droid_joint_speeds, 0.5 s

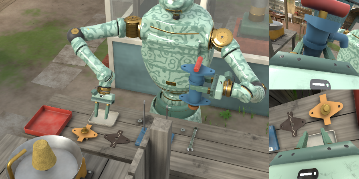R joints 105 60 -117 122 -152 68 58, 520 -272 74, 47 1 -88, 2 -100 0, 44. L joints 59 43 -16 94 160 -90 -24, 531 190 395, 1 -100 0, -100 -1 2, 58. Torso joints 223. Base. Camera 1803 385 1316, -75 -28 -60, -33 94 -2

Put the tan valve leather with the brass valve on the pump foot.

[0.01, 0.23, -0.04, -0.13, 0.13, -0.27, -0.22, 0.60, 0.00, 0.00, 0.00, 0.00, 0.00, 0.00, 0.00, 0.56, -0.001, 0.000, 0.000, 0.000]
